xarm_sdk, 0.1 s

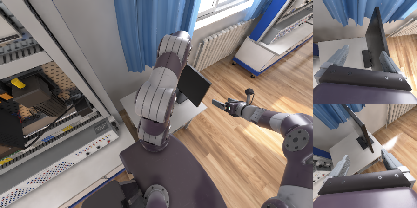R 497 151 420, 23 74 -63, 91 -40 -15, 94. L 449 560 469, 22 58 -79, 95 -32 4, 94. Camera -20 56 1015, 29 42 -86, 83 -56 0
right.set_servo_cartesian([496.6, 151.4, 419.8, -166.8, -49.8, 56.1])
right.set_gripper_position(850)
left.set_servo_cartesian([449.0, 559.7, 469.1, 177.4, -38.1, 73.0])
left.set_gripper_position(850)

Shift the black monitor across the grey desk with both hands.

right.set_servo_cartesian([523.5, 190.4, 425.2, -171.9, -51.9, 66.6])
left.set_servo_cartesian([499.7, 562.4, 462.4, 178.7, -36.8, 77.7])
